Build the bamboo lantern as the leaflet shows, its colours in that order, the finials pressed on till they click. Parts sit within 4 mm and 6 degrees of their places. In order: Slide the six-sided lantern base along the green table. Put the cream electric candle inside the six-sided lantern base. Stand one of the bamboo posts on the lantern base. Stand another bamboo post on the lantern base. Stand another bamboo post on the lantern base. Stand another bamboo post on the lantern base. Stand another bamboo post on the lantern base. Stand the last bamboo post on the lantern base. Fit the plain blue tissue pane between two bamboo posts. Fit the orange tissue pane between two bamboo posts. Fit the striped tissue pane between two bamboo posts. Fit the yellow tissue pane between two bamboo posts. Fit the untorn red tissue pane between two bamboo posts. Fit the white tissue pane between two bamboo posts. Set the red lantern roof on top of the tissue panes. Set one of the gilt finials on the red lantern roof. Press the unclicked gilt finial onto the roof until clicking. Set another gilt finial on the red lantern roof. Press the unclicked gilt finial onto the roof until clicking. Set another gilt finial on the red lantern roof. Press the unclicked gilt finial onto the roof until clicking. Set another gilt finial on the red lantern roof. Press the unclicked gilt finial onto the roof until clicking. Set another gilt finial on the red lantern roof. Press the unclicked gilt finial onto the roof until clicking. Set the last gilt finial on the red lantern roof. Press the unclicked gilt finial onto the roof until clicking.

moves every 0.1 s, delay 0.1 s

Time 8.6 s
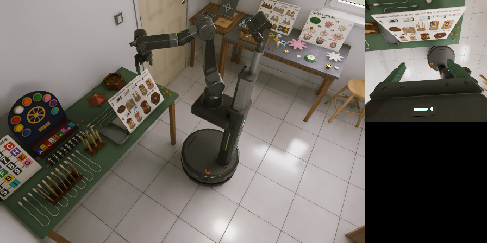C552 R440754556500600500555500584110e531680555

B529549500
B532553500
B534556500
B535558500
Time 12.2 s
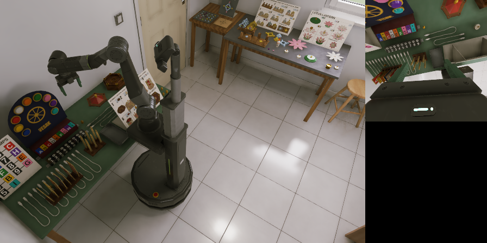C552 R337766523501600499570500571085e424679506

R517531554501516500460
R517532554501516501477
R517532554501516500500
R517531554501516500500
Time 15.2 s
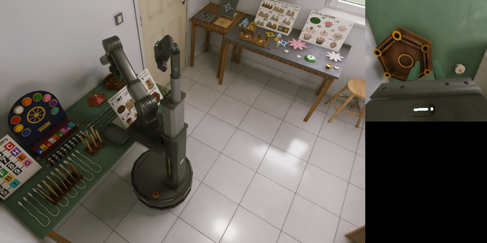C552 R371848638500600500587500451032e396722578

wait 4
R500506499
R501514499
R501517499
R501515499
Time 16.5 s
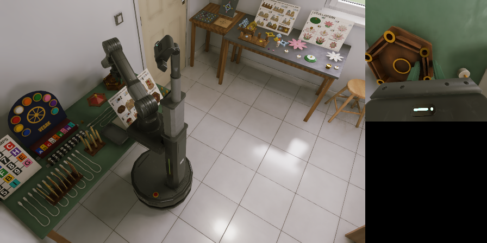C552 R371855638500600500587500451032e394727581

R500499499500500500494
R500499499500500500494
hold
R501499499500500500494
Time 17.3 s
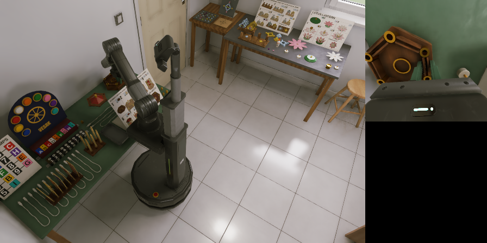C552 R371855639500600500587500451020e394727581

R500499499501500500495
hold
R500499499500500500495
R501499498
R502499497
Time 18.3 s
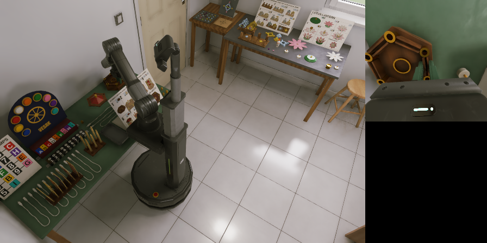C552 R372855638500600500587500451014e394727581

hold
R500495499
hold
hold
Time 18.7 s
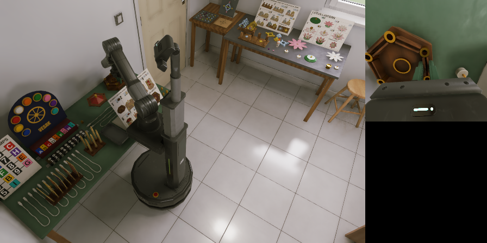C552 R372855638501600499587499451014e394727580

hold
R506497495
R512497491
R515496490
R514495490
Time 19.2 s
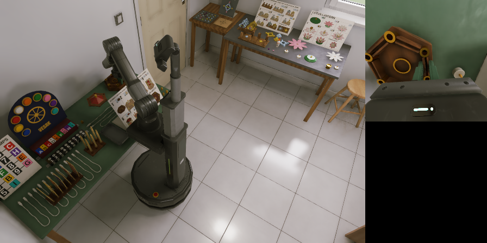C552 R375855636501600499587499451014e395725580

R511497492
R507499494
R503499497
hold
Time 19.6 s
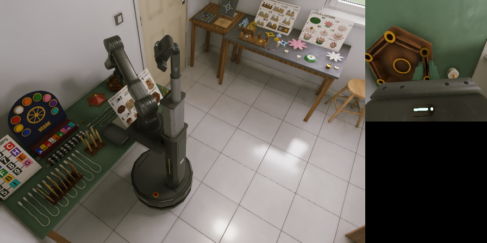C552 R379855633500600500587500451014e397723579

hold
R501499498500500500516
hold
hold
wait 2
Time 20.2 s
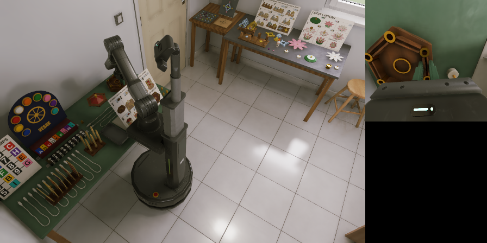C552 R380855633500600500587500451024e397723579

R500500499
hold
hold
hold
R500486499
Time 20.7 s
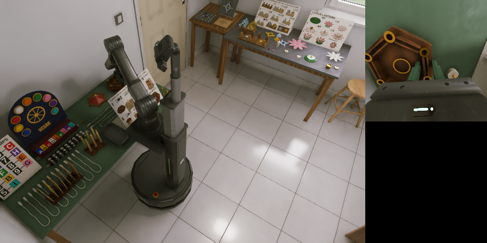C552 R380855633500600500587500451030e397723580

R501474497500500500524
R505474488
R510480477
R516487463
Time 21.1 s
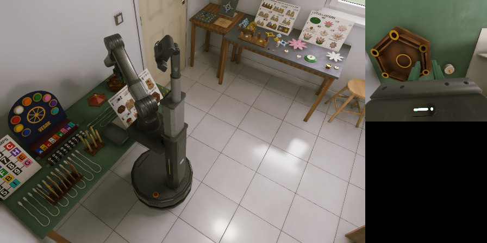C552 R380847631500600500587500451030e400717576

R520495454
R519509455
R516521463
R509526477
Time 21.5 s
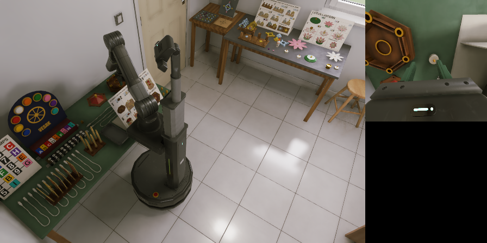C552 R388846614500600500587500451054e402708568

R504523490
R502513497
hold
R501499499
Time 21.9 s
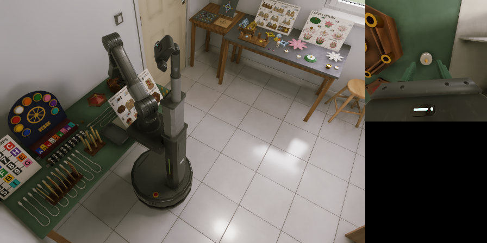C552 R391855608500600500587500451054e399712570

hold
hold
hold
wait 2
R500508499
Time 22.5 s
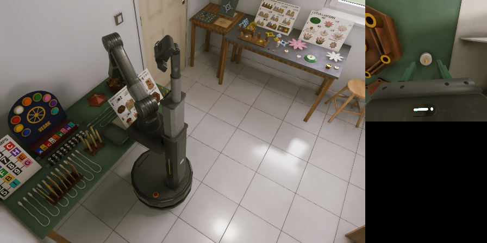C552 R391855608500600500587500451054e399712570

R500517499
R500520499
R501517499501500500500
R501510499
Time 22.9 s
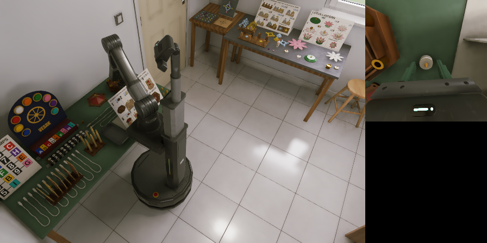C552 R391863608500600500587500451054e396718574

hold
hold
R500499499500500500494
hold
R500499499500500500494
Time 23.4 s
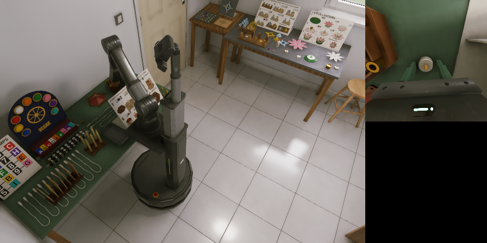C552 R391864607500600500587500451053e395719575

R500499500500500500494
hold
hold
hold
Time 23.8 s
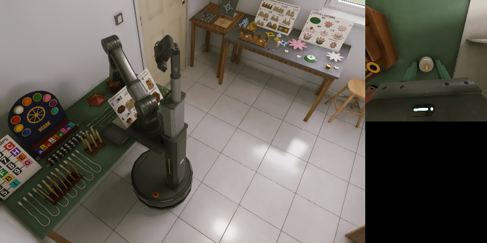C552 R391864608500600500587500451043e395719575

R501499499500500500494
hold
R500499499500500500494
hold
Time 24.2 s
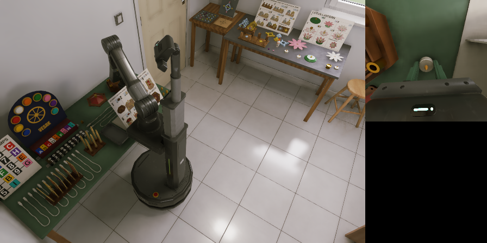C552 R391864608500600500587500451036e396719575

R500500499500500500494
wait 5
R501500499
hold
hold
R501490499
R500479500
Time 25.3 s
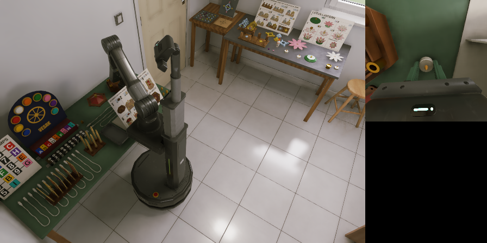C552 R391864607500600500587499451036e396719575

R496466505
R490458513
R479465526
R471479538
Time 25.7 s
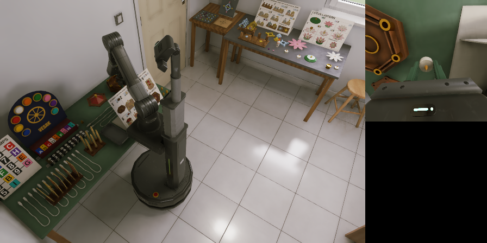C552 R388849612500600500587500451036e400710569

R466489544
R466493545
R468497542
R472502537
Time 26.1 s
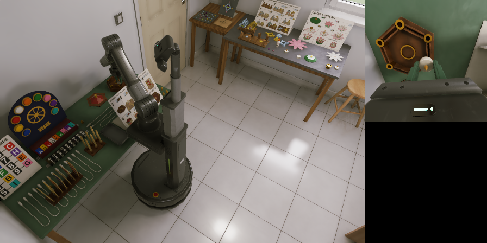C552 R371844634501600499587499451036e396719575

R481511525
R491518511
R497513503
hold
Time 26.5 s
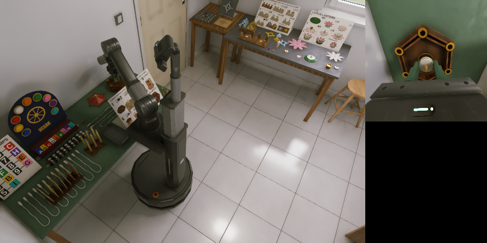C552 R365850641501600499587499451036e392727580

hold
hold
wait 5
R501503499
R501508500
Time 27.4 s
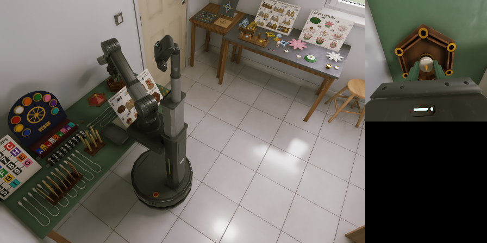C552 R365850641500600500587500451036e392728580

R501510500
R501508499
R500504499501500500500
R500501499
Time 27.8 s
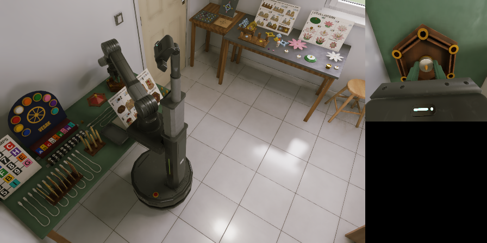C552 R366854641500600500587499451036e391730581

hold
hold
R501500499500500500513
hold
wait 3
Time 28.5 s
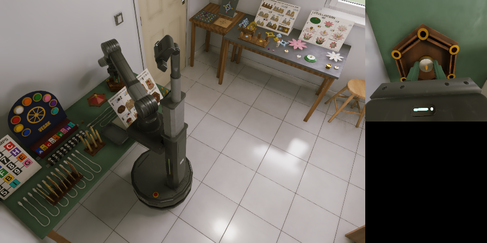C552 R365854641500600500587500451041e391730581

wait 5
R500498499
hold
hold
hold
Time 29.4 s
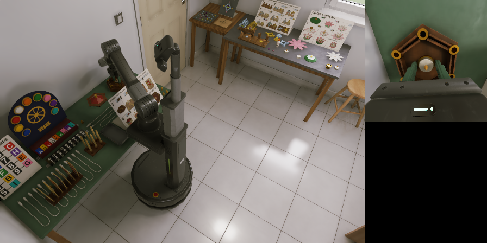C552 R365854641500600500587500451049e391730581

R500484498
R500468496500499500494
R500460485500497500500
R500461471500494500494
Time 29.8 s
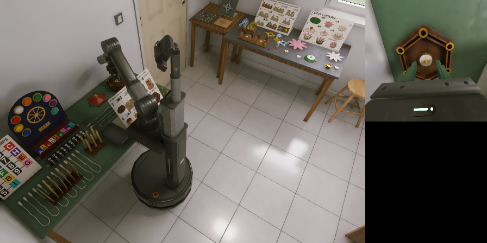C552 R365845640500600500588500452049e393725578

R498469455500492500500
R498479443500492500500
R499484438500492500494
R499485438499492500500
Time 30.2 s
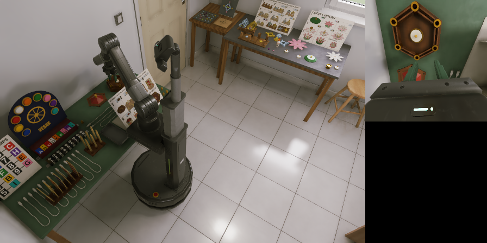C552 R365833616500600501593500464043e396706560

R498485438499493500494
R498485438500493500500
R499485438500492500494
R499485438499492500500
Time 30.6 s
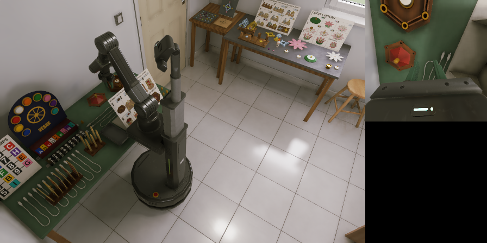C552 R364827592500600501596501474037e398697547

R499485439499492500494
R499485439499492500497
R499484438499493500500
R498484438499493500500
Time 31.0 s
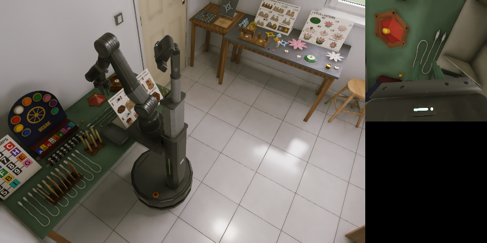C552 R364820565500600501599500486030e404688529

R498485439499492500500
R499485439499492500500
R499485439499492500500
R498485439499492500500
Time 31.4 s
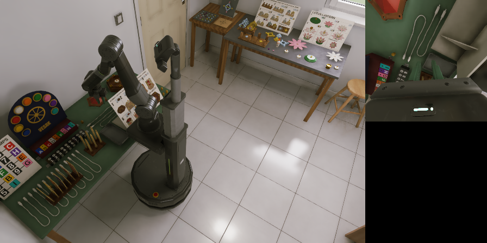C552 R363813534500600501600500499027e416682511

R498485439499493500500
R498485438499493500500
R498487438499492500500
R497492440499491500500
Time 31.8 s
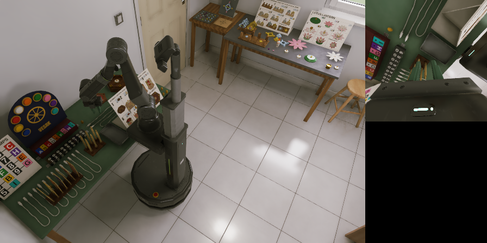C552 R363807507500600501599500511027e425679502

R498510447499490500500
R498528457499490500500
R498534474499492500500
R499530490499495500500
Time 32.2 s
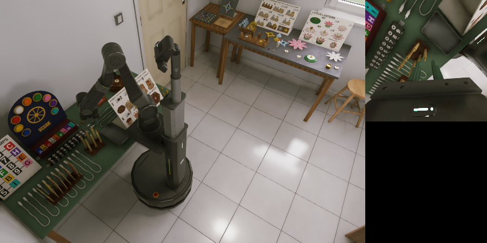C552 R362814489500600501597500524027e420681496

R499517498
R500505500499499500500
hold
hold
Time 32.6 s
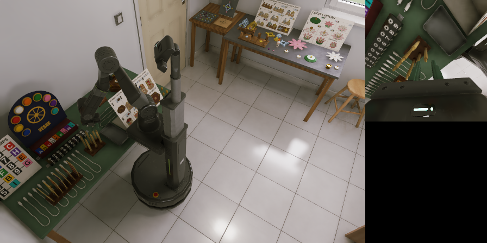C552 R362820487500600500596500527027e412684491

hold
R500500501
R500500502
R500501502
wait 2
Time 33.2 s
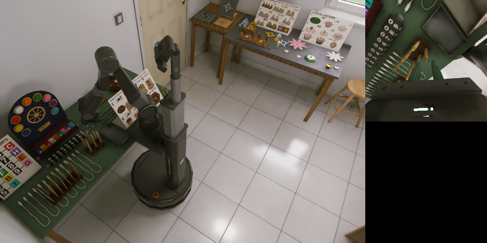C552 R362821488500600500596500527027e412684491

hold
hold
hold
hold
hold
hold
R501499501
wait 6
R500511501
R500523501
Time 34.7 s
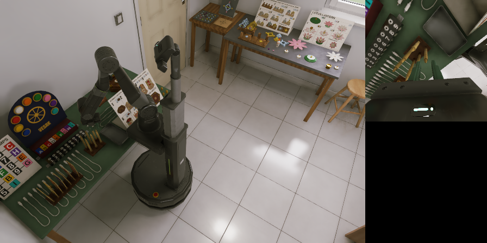C552 R362823488500600500596500527027e410685491

R499528501
R500525501
R501515501
hold
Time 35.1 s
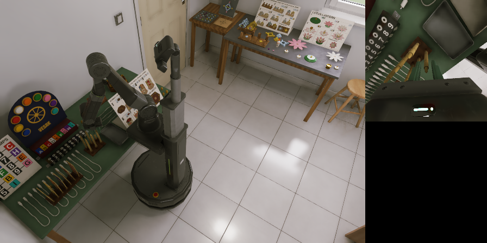C552 R361833488500600500596500527027e401689487

hold
R501499501500500500473
hold
hold
hold
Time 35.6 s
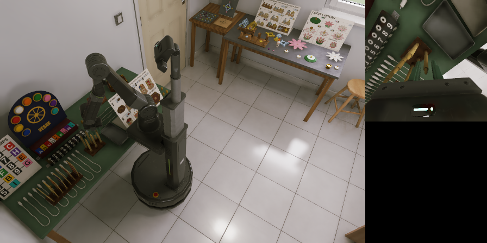C552 R362833488500600500596500527027e400690487

hold
hold
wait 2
R501485500
R500470502
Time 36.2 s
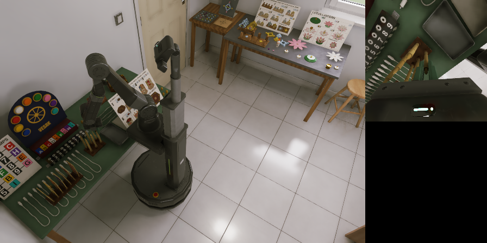C552 R362832488500600500596500527011e403689488

R499465513
R498468526
R495480542
R493493555
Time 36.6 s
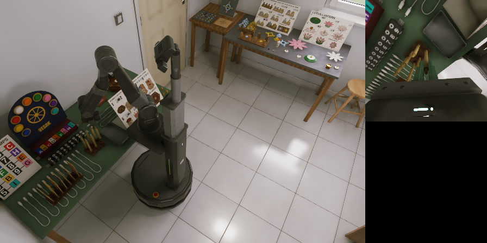C552 R361818496500600500596500527011e413683497

R493499561
R493499562
R494499562
R496499562
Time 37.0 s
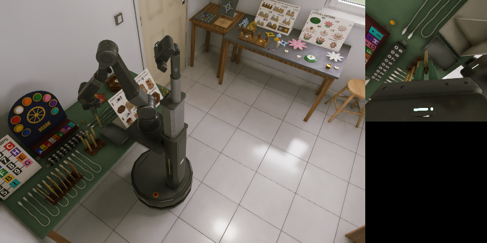C552 R357817523500600499596500527011e409684508

R497499562
R499499562
R502499561
R504499561
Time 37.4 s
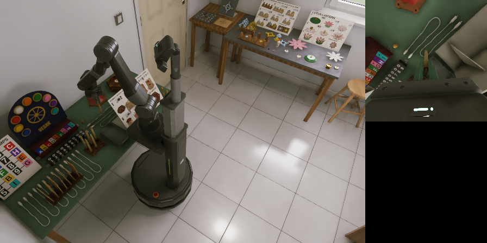C552 R356816546500600499596500527011e406686517

R506499561
R508499561
R511498561
R514498560
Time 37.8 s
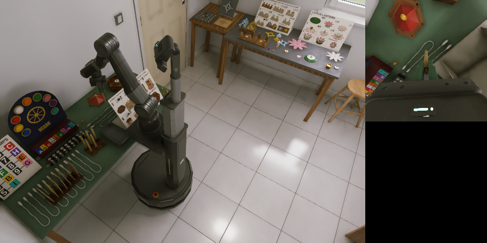C552 R358816577500600499596500527011e404690534

R516499559
R518499558
R520498558
R523498557
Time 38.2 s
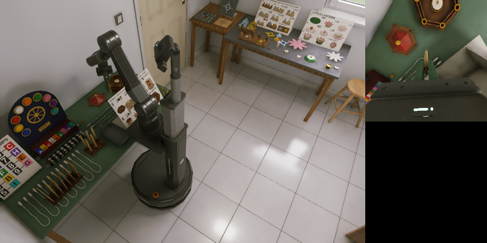C552 R364815600500600499596500527011e404694545

R525498555
R526498554
R528498552
R528499547
